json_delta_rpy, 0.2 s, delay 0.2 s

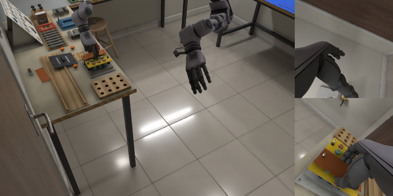R 141 -348 877, 3 2 -100, 65 76 3, 45, tips 15 15 124, 23 76 125, 5 76 125, -12 43 56, -28 40 51. L 480 332 1079, 34 53 -78, -92 2 -39, 96, tips 15 12 123, 26 -105 124, 5 -106 125, -16 -106 122, -40 -102 103. Base. Camera 1303 415 1778, -68 -25 -69, -33 94 -2

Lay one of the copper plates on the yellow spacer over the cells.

{"right": {"grip": 0.53, "thumb": {"thumb_x": -0.1, "thumb_y": -1.2, "thumb_z": 0.1}, "index": {"index_x": 0.1, "index_y": 1.0, "index_z": 0.1}, "middle": {"middle_x": 0.0, "middle_y": 1.0, "middle_z": 0.2}}}
